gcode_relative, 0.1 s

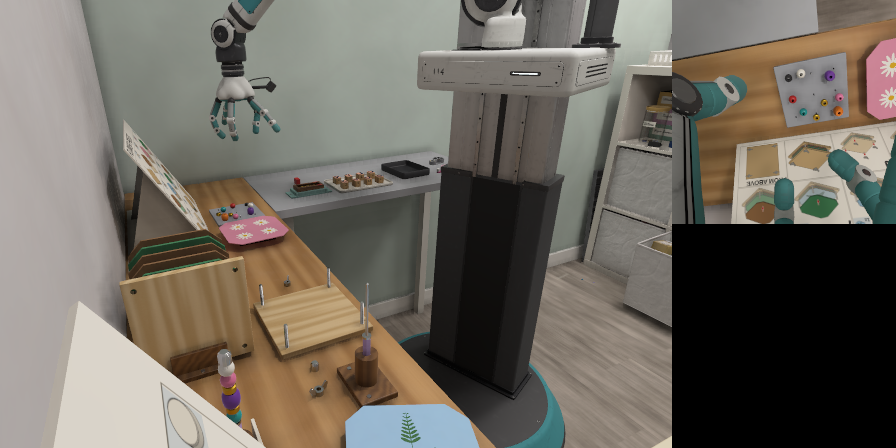R 331 -572 223, -1 0 -100, 100 7 -1, 84, tips 0 -57 147, 112 -36 129, 27 38 147, -27 38 147, -112 -36 129. Camera 1028 454 444, -67 -64 -38, -68 73 -2

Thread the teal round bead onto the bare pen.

G91 G1 X0.0 Y0.0 Z0.0 A0.0 B0.0 C0.0 S64.5
M100 (thumb) 0.0 3.0 -1.0
M100 (middle) -2.1 -2.9 -4.5
M100 (ring) 2.1 -2.9 -4.5
